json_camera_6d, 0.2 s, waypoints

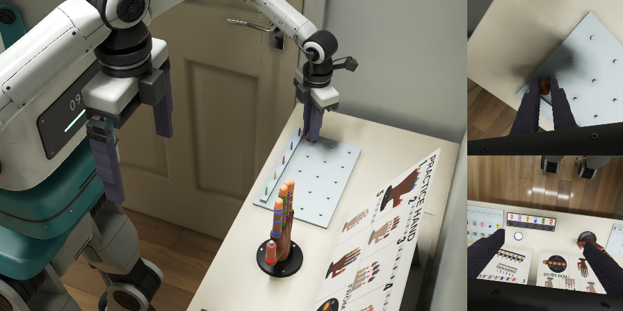R -130 5 873, 1 71 70, 40 -65 65, 128. L 195 -56 1565, 1 71 70, 43 63 -65, 17. Base. Camera 1094, -1 -71 -70
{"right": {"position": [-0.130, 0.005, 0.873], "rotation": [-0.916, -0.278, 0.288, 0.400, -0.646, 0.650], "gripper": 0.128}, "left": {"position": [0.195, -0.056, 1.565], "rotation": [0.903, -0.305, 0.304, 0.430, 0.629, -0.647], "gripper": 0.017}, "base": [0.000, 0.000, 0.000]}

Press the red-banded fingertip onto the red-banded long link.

{"right": {"position": [-0.130, 0.005, 0.873], "rotation": [-0.916, -0.278, 0.288, 0.400, -0.646, 0.650], "gripper": 0.128}, "left": {"position": [0.194, -0.066, 1.554], "rotation": [0.904, -0.302, 0.301, 0.426, 0.631, -0.649], "gripper": 0.000}, "base": [0.000, 0.000, 0.000]}
